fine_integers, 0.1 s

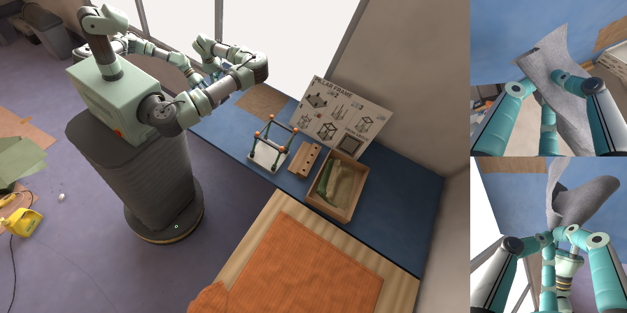R 499 -54 1040, 37 1 -93, -81 50 -32, 3, tips 0 -1 145, 12 8 144, -11 7 144. L 488 -2 871, -1 -80 -60, 100 1 -2, 1, tips 0 12 148, 4 -4 149, -6 -4 148. Base. Camera -272 -690 1875, 46 27 -85, 61 -79 7
49863,-5371,104041,-14061,24158,-2538,255,0,-79,14475,1211,787,14440,-1071,663,14401,48752,-182,87133,16562,16905,-8460,70,0,1199,14781,422,-379,14877,-627,-391,14801,0,0,0

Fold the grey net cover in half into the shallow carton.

49877,-5349,104071,-14058,24154,-2536,49,0,283,14281,840,480,14242,-818,458,14270,48906,1959,88193,16913,17556,-7235,583,0,-270,14003,-1451,821,13582,1146,692,13616,-4,10,3
